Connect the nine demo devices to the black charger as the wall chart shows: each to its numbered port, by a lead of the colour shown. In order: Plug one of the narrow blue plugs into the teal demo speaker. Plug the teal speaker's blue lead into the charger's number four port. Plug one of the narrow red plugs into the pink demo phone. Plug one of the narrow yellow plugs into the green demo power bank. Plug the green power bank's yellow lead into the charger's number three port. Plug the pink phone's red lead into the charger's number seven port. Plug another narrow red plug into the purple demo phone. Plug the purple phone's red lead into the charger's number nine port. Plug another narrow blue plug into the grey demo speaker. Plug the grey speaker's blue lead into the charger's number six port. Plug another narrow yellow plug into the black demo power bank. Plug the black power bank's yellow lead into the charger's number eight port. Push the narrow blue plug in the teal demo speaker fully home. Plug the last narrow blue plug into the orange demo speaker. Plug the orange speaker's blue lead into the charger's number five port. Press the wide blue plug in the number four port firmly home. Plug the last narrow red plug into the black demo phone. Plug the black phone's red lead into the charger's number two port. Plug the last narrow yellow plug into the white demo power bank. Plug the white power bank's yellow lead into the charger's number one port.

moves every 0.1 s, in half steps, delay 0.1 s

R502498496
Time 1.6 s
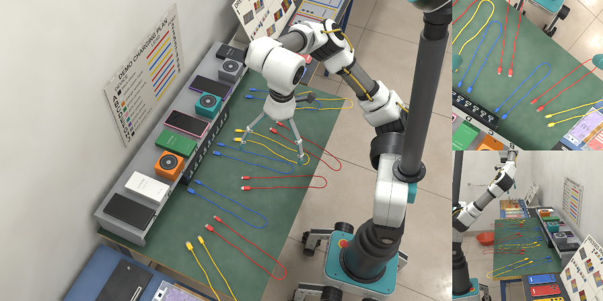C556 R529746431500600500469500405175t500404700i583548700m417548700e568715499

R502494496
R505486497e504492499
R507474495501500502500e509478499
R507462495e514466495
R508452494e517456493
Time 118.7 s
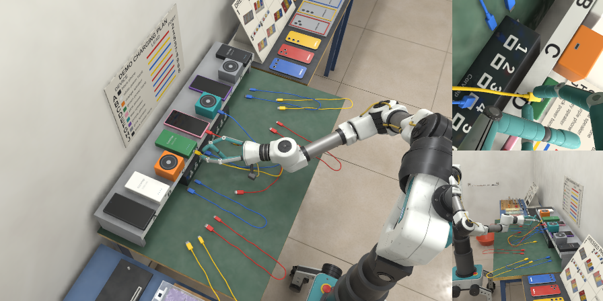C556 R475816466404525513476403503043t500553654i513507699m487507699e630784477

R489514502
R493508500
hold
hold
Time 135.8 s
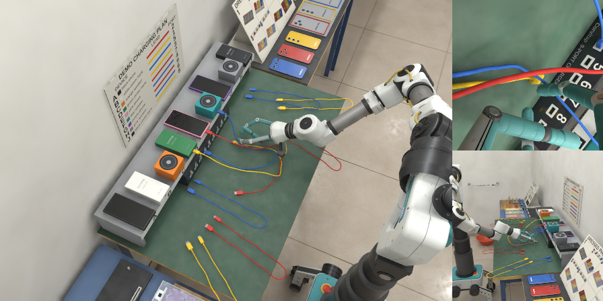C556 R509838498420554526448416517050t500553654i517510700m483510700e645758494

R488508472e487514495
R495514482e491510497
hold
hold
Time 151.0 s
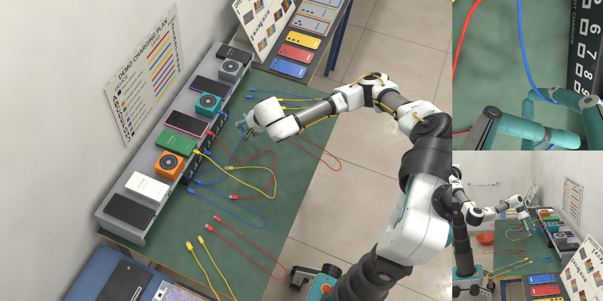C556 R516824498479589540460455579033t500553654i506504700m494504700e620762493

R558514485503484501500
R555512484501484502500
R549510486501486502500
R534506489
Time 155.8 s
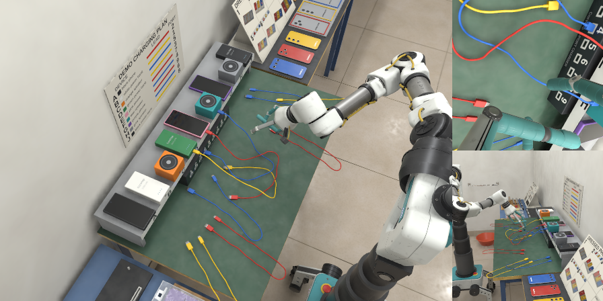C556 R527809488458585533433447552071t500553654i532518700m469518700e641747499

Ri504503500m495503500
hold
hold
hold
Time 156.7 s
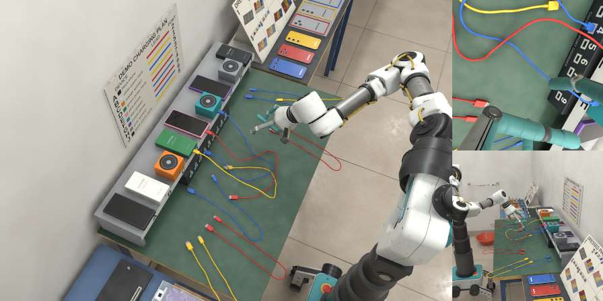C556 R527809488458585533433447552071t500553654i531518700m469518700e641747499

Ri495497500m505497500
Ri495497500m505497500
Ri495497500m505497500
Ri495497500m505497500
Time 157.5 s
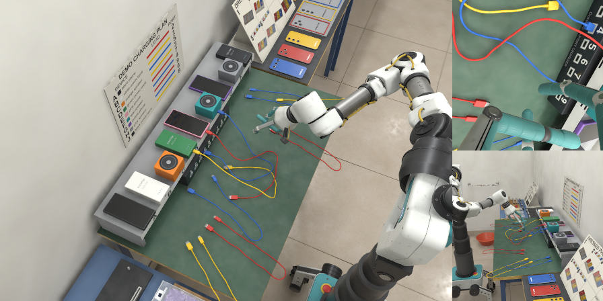C556 R527809488458585533433447552050t500553654i518510700m482510700e641747499

hold
R512476489
R520458479501498502500
R517462469503488508500
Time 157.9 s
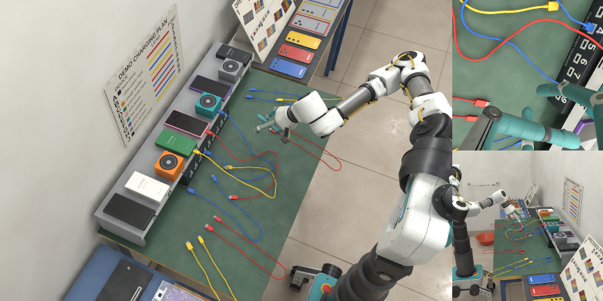C556 R528806487458584533433446552049t500553654i517510700m483510700e642746500

R507488464505476514500
R492516464505466518500
R482534466506462523500
R476546468507458524500
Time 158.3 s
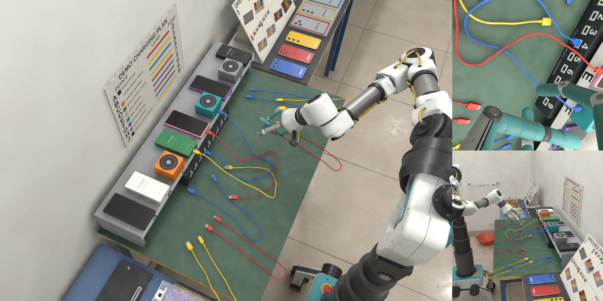C556 R527807481445579527431439538049t500553654i517510700m483510700e648743499

R475550466507458524500
R474550469507458524500
R474550469505460525500
R474550469505458525500
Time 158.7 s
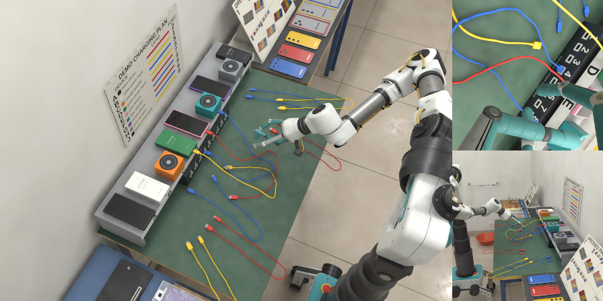C556 R521815475429569515434428519049t500553654i517510700m483510700e653744498

R474548469507460524500
R475544471506462523500
R478540474505466521500
R484532480503474515500
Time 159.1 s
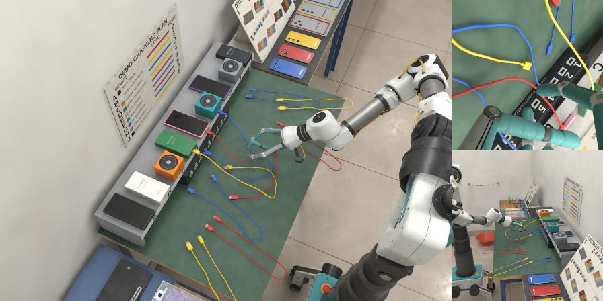C556 R515822469419558500442419502049t500553654i517510700m483510700e655749495

R491522487502482511500
R494510492502490506500
R497502495
hold
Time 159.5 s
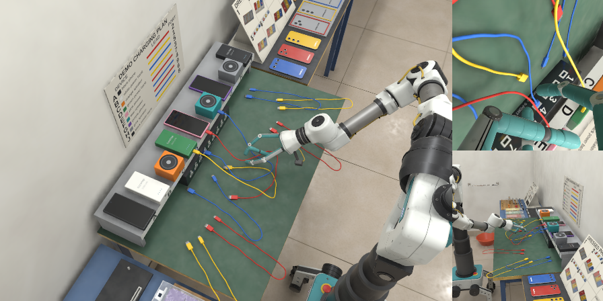C556 R514825468416554494446416496049t500553654i517510700m483510700e655753494

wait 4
R498496497
hold
hold
hold
R486510483500508500500e487522495
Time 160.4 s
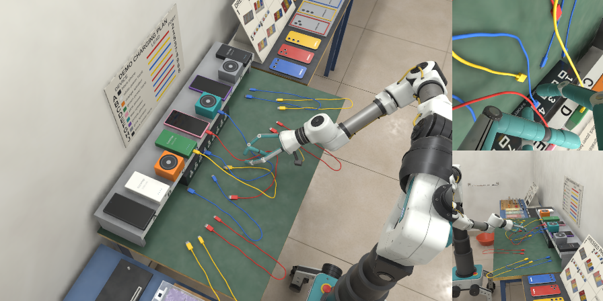C556 R514825468416554494446416496049t500553654i517510700m483510700e655753494

R472524470500518500500e472552483
R457538462500520500500
R450542469502518499500
R448544480502512499500
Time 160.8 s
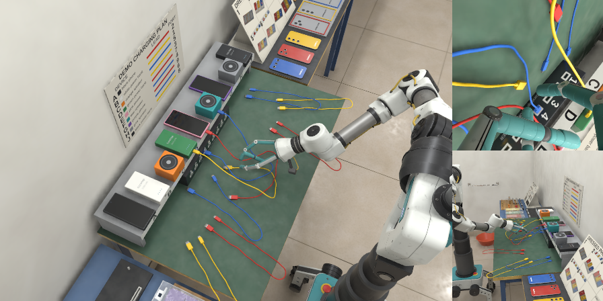C556 R507831463416554502446416502049t500553654i517510700m483510700e649764490

R449542493
R460532508
R471524522
R484518523
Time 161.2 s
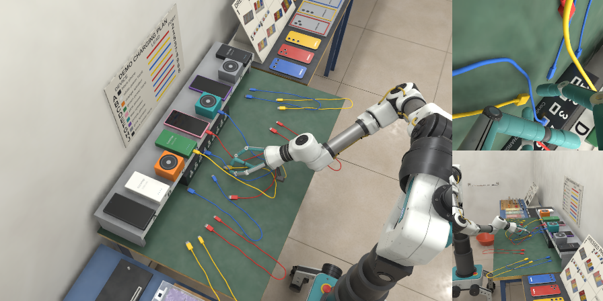C556 R500838464416555504445416503049t500553654i517510700m483510700e642771487

R494518516
R499514506
hold
hold
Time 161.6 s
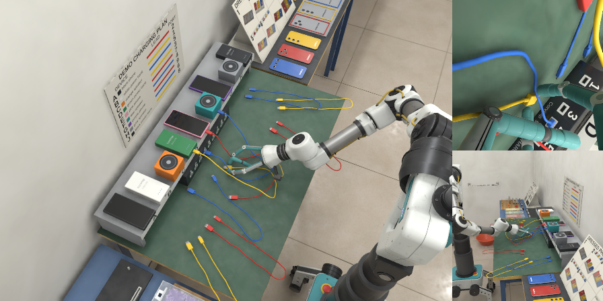C556 R499840467416555504445416503049t500553654i517511700m483510700e642772486

hold
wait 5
Ri492495500m507496500
hold
Rm507496499
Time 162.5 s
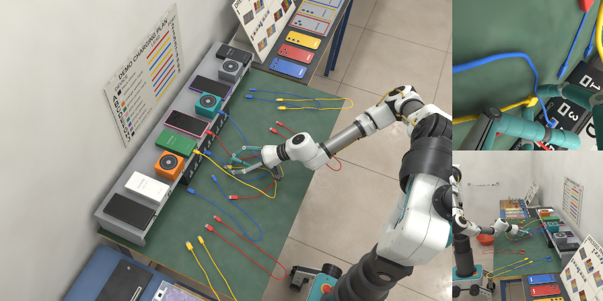C556 R499840467416555504446416503045t500553654i514509701m485508701e642772486

Rm511495498
Rm513495497
Rm514495496
Rm515495495
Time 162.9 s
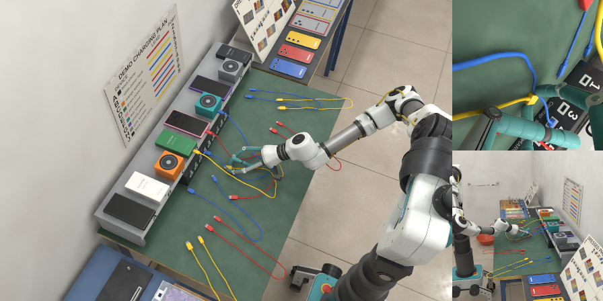C556 R499840467416554504446416503043t500553654i515509702m489506701e642772486

hold
Ri493496497m513496495
Ri488494496m511496495
Ri485492495m509497496
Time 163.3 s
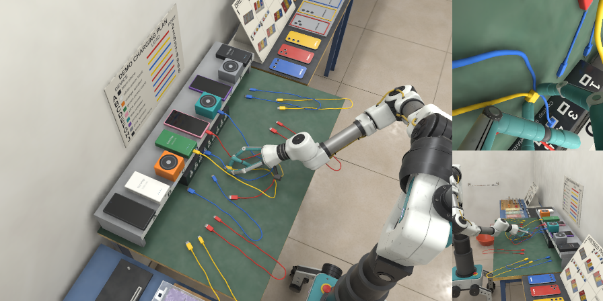C556 R499840467416554504446416503042t500553654i517509702m492505699e642772486

Rm507498497
Rm506499498
Rm506499499
Ri500501497m495505498
Ri505504498m495505498
Rm495505498
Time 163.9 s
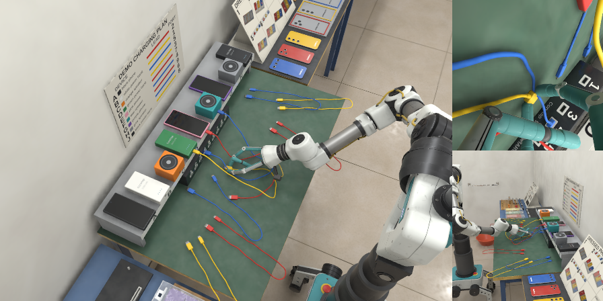C556 R499840467416555504446416503045t500553654i516510700m487507698e642772486

Ri502500499m493505500
Ri498498500m497501502
Rm499499502
hold
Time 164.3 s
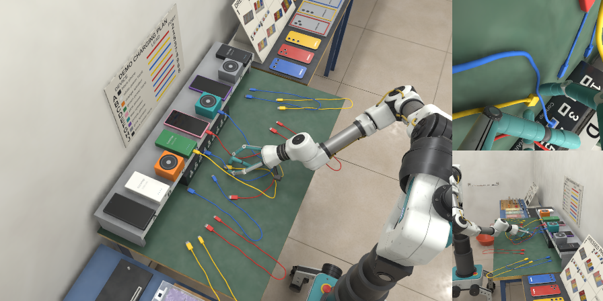C556 R499841467416555504445416503052t500553654i518511699m482511698e642772486

hold
hold
hold
R513476498
R529454497
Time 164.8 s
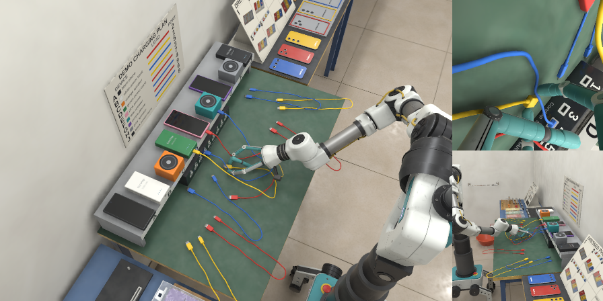C556 R499840467416555504445416503050t500553654i517510700m482510699e642772486

R550434495
R564428495e555430530
R563434493e552430527
R552446494e544440521
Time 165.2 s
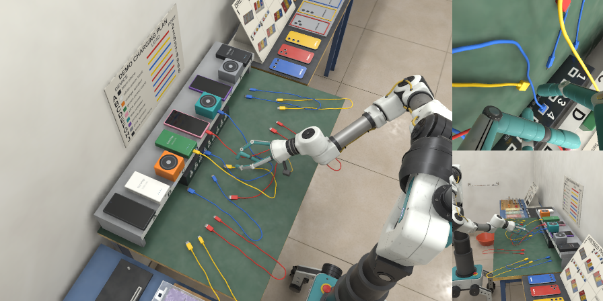C556 R509829467416555504445416503050t500553654i517510700m482510699e650761491

R532468493e528462512
hold
R503494498
hold
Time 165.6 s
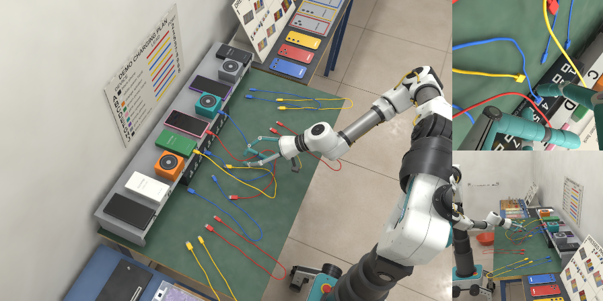C556 R513825466416555504445416503050t500553654i517510700m482510699e653757492

hold
R491514487500508500500
R480530477500514500500
R469544473500516500500
R463546477500514500500
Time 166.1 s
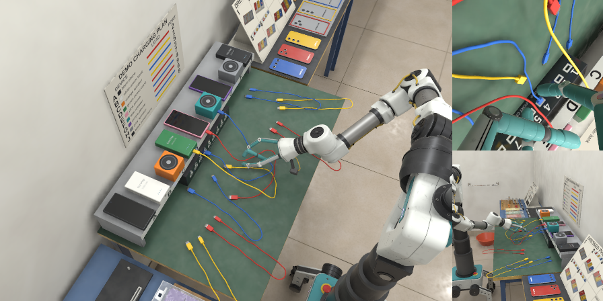C556 R511828464417555508446416505050t500553654i517510700m482510699e650765489

R459542487500510500500
R457538498
R466528514
R477520523
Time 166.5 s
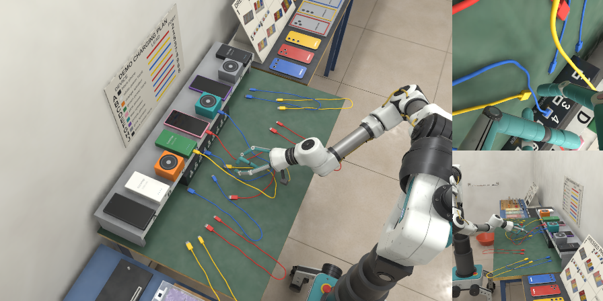C556 R504836463417555513446416509050t500553654i517510700m482510699e644774485

R489514522
R495514518
R494512509
R491510501
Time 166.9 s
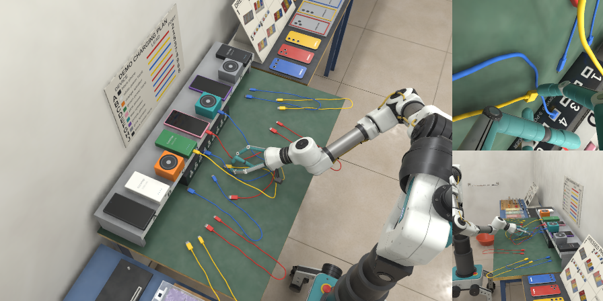C556 R501839467417555513446416509050t500553654i517510700m482510699e643774484

R486504497
R484502499
R489500498
hold
